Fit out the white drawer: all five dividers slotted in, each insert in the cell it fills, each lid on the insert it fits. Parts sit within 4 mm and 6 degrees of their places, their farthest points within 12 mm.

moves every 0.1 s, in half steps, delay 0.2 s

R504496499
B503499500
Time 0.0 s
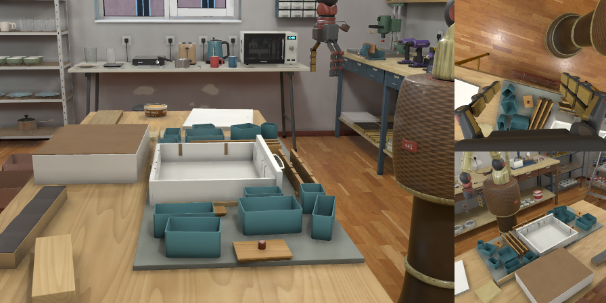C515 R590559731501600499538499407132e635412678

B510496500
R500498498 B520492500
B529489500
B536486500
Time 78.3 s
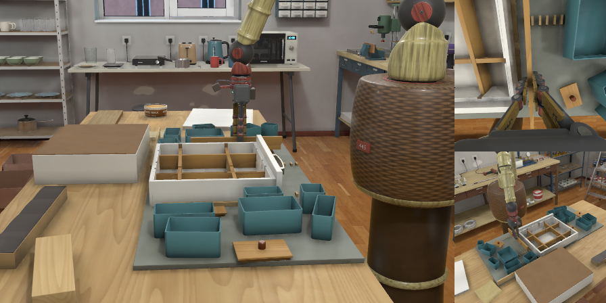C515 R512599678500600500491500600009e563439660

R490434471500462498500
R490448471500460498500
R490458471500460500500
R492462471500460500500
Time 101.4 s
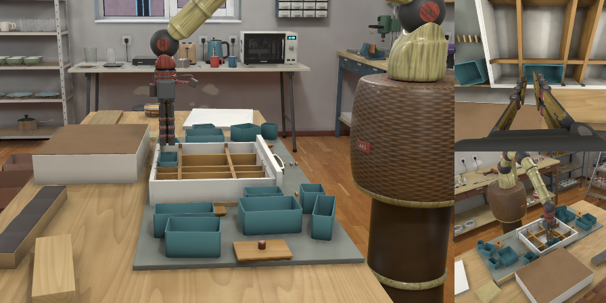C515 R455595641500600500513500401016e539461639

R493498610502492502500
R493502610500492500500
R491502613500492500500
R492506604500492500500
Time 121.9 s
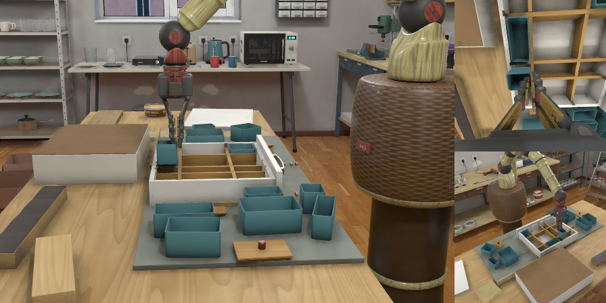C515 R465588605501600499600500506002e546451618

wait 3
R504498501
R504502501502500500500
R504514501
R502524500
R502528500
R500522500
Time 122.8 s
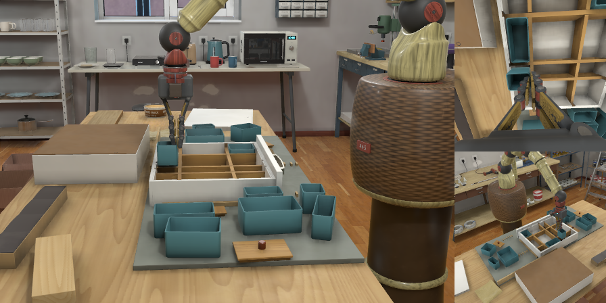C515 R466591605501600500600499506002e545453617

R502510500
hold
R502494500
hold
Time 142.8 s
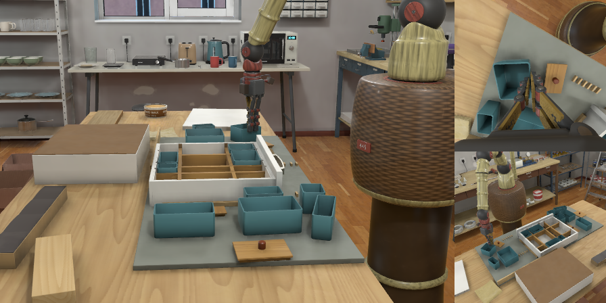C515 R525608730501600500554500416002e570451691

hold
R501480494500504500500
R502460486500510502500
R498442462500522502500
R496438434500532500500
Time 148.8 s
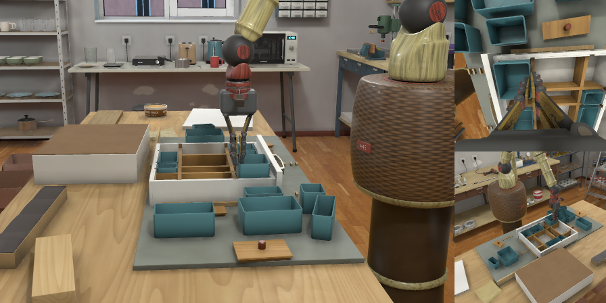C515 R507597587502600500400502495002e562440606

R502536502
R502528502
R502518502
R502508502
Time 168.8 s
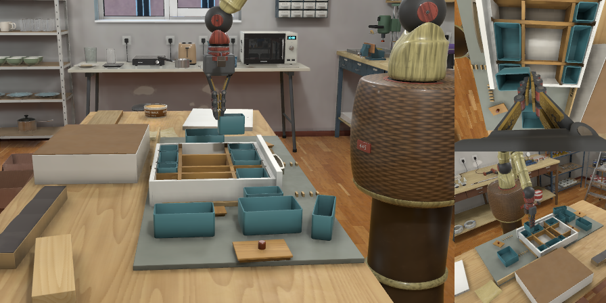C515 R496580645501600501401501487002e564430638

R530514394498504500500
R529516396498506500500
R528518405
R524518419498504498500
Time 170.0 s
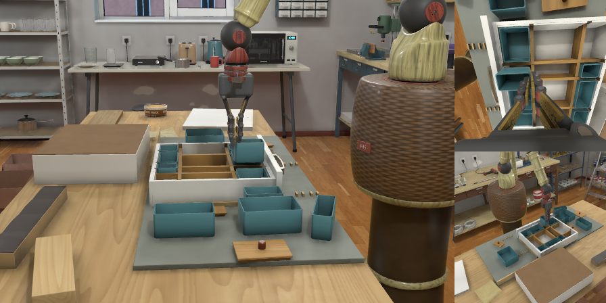C515 R506588607501600500400501494002e565432619

hold
R500498502
hold
hold
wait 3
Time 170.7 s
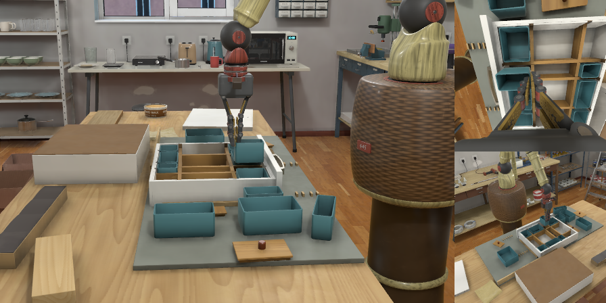C515 R506588607501600500400501494002e565432619

hold
R502500502500502500500
R502506502
R502516502502502498500
R502524502
R504528501500500500500
R504524501
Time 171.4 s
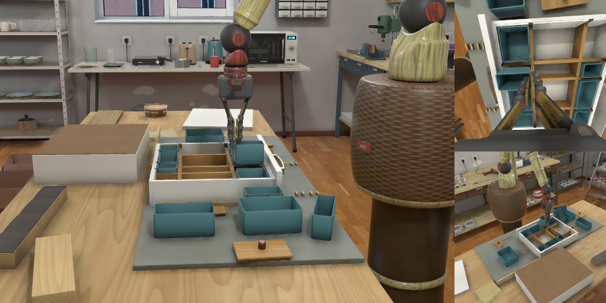C515 R506591607502600501400502495002e563435618

R504514501
hold
hold
hold
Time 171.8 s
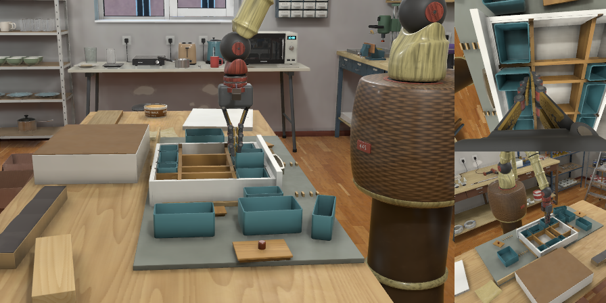C515 R506596607502600500400502495002e561437618

R502510500
R502524500
R502534502
R500536502
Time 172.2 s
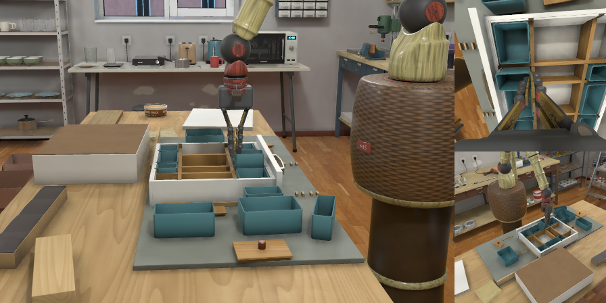C515 R506598607502600500400502495002e560439618

R502530502
R502520500
R502506500
hold
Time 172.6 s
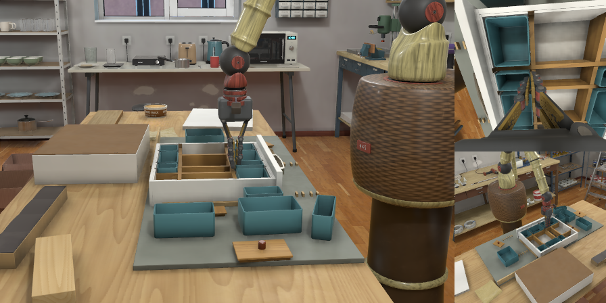C515 R506605607502600500400502495002e557444617

hold
R502500502500500500510
R502500502500500500505
hold
hold
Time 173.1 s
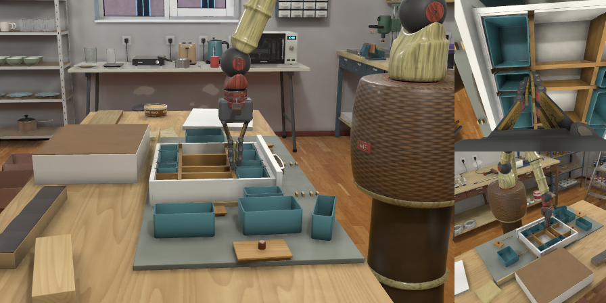C515 R506605607501600500400501495002e557444617

hold
hold
hold
hold
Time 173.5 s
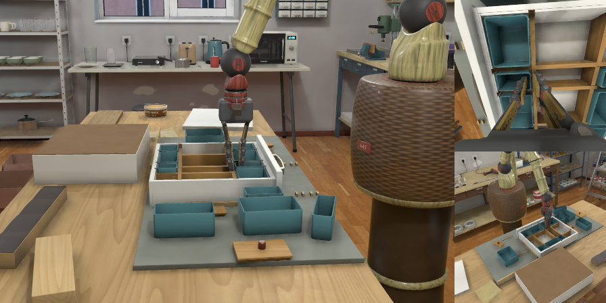C515 R506606607501600500400501495012e557444617

R500488500
R500472500500498500500
R496456488500488500505
R493448471500476500500
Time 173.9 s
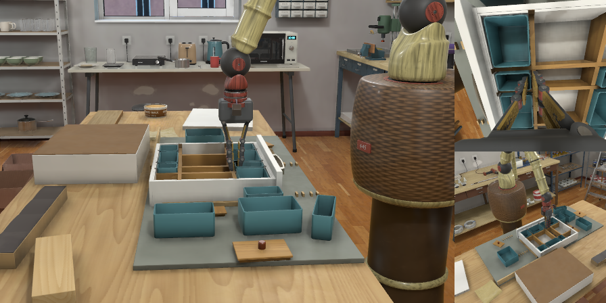C515 R506604607501600500400502495011e557443617

R486452449500466500500
R480462434500462500500
R476474425500460500500
R474482423500460500500
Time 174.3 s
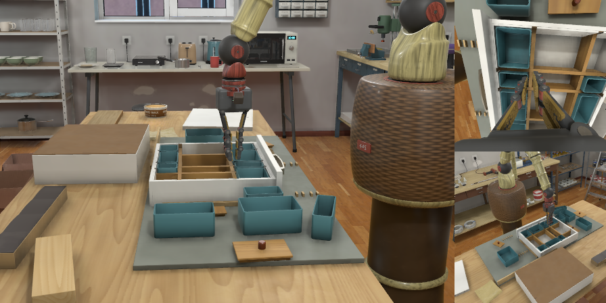C515 R504595600501600500403501476016e561438613

R474486423500460500500
R474488423498462500500
R474490423498462500500
R474494425498460500500
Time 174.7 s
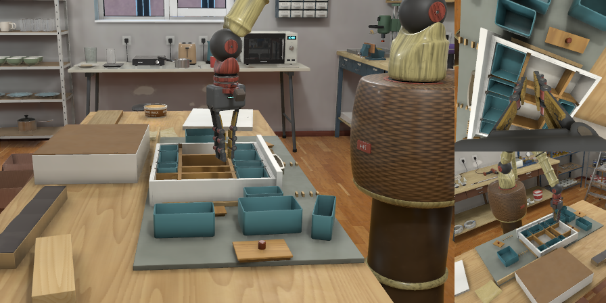C515 R498592584501600501414502450016e560441604

R474496423498460500500
R474498423498462500500
R474500423498462500500
R474502425498460500500
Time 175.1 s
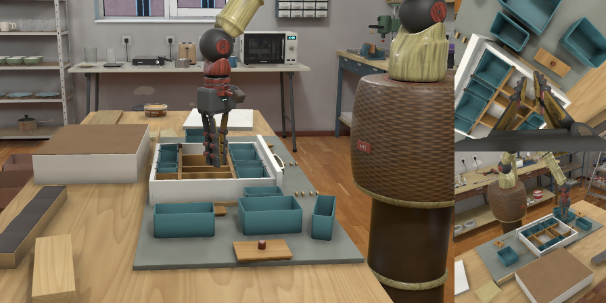C515 R492592567501600501431502428016e558446595

R474502425498460502500
R474502425498462502500
R474504425498462500500
R474506425498460500500
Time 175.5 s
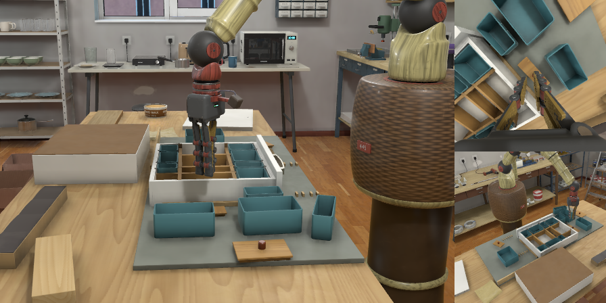C515 R486593551501600501454501411016e556454587

R472510425498460500500
R474510425498462502500
R477512431498464502500
R480512438498466500500
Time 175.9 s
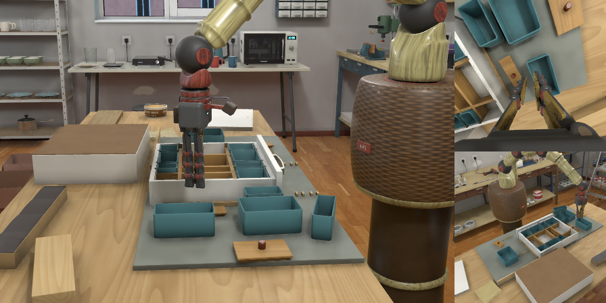C515 R480595535501600501481501402016e553465579

R485514454500472500500
R490512471498482502500
R496508486498490502500
hold
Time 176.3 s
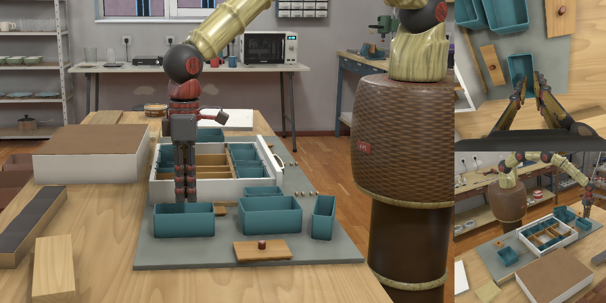C515 R476599522501600502503501400016e551476573

R502498502
hold
hold
hold
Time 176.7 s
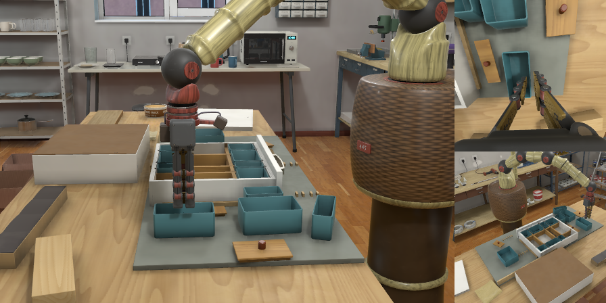C515 R475600521500600501506501400016e551477573

R501496504
R501494506
hold
hold
hold
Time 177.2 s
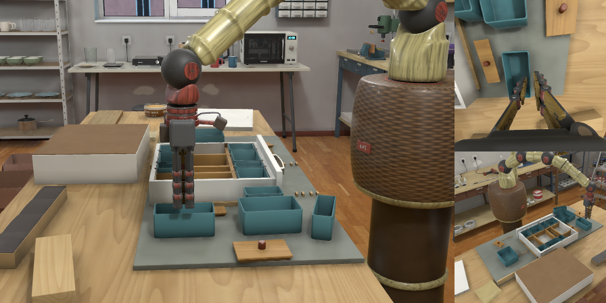C515 R475600521500600501506501400016e551476573

hold
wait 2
R501506504
R501516504
R503526504498498498500
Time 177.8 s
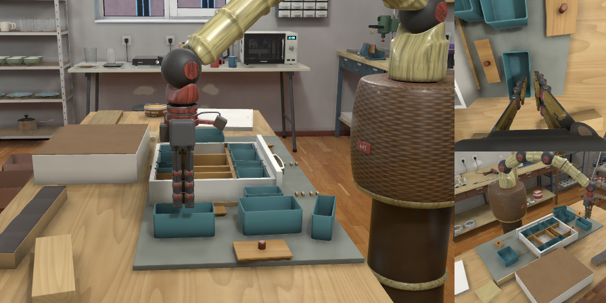C515 R475600521500600501506501400016e551477573

R500528502
R501524504500500500500
R503516504
R502504502
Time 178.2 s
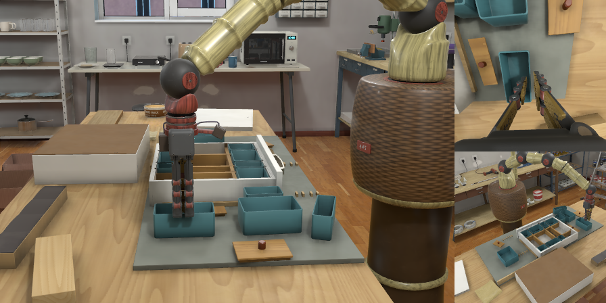C515 R475607522501600500507500400016e550482572

hold
hold
R503494504498500500484
hold
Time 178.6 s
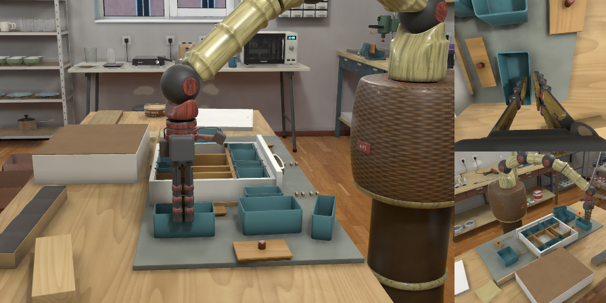C515 R475608521501600501507501400016e550483572

hold
hold
hold
hold
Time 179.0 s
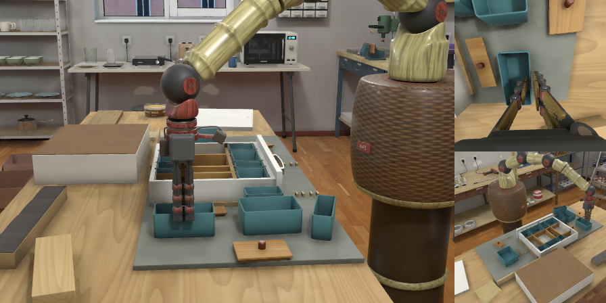C515 R475608522501600500507500400007e550482572

hold
hold
hold
hold
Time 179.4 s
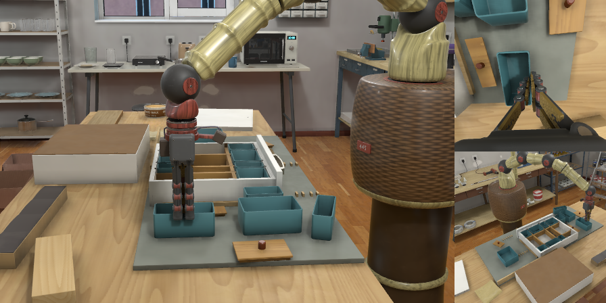C515 R475608521501600500507500400002e550482572

R503478506
R502458512
R501432536
R506424564
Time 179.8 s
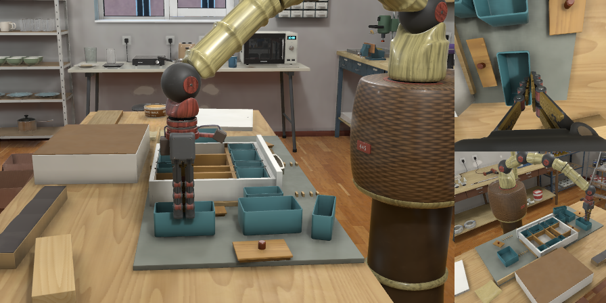C515 R475604522501600500507500400002e550479573

R508426590
R508438604
R507452610
R505460613
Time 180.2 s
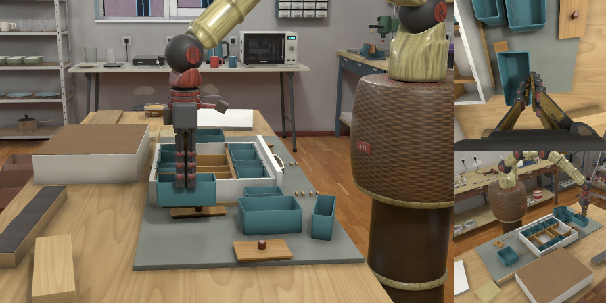C515 R476591538500600499506499400002e552461583

R507468614504500499500
R508470616
R510472618
R508476618
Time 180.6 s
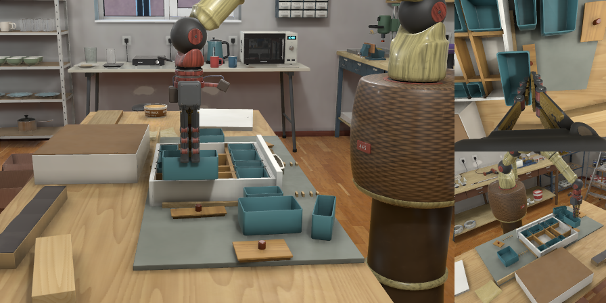C515 R478584561500600500507500400002e554449595

R508480618
R508484618
R508486618
R508488618
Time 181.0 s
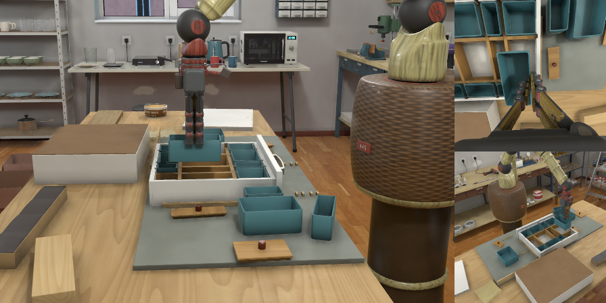C515 R479580585500600500507500400002e556441608

R508490618
R508494618
R508498618
R508502618
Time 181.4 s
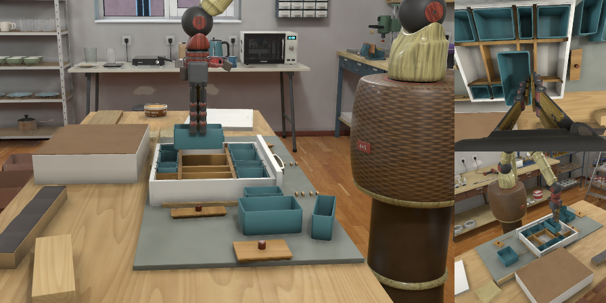C515 R481579610501600499507499400002e557437621

R508508616
R509512614504500499500
R509520602
R509528584
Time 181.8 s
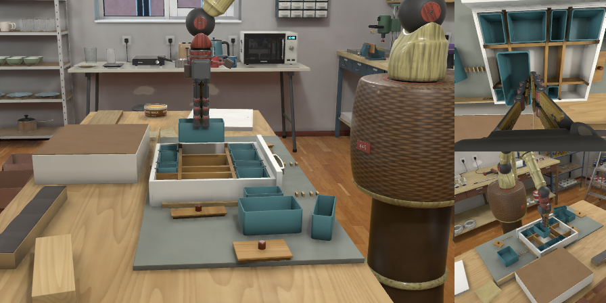C515 R482581634501600500507500400002e556437633

R506532554
R502526526
R501512508
R504502499
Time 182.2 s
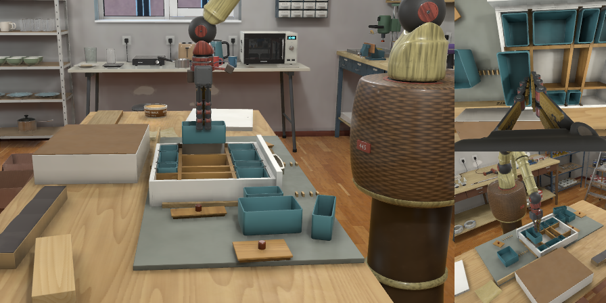C515 R483588647501600500507500400002e554441640

hold
hold
hold
hold
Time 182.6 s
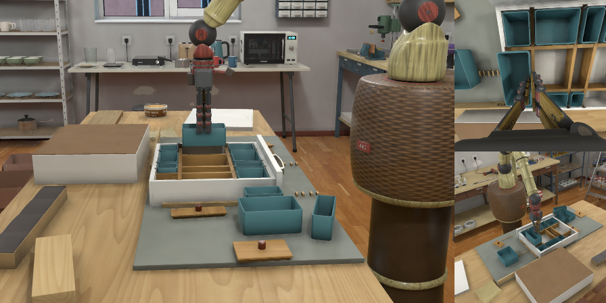C515 R483588647501600501507501400002e554441640

R502496498
R501496496
hold
hold
hold
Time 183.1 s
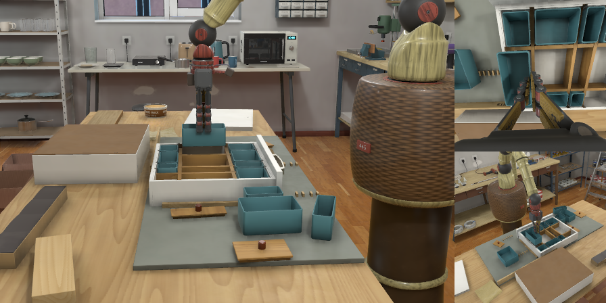C515 R483589647501600501506501400002e554441640

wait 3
R503500495
R505506495
R506516497
R504522499
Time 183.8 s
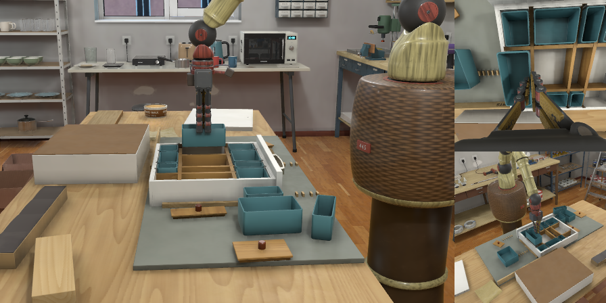C515 R483590646501600501506501400002e553442640

R502526502
R502522502
R504512499
hold
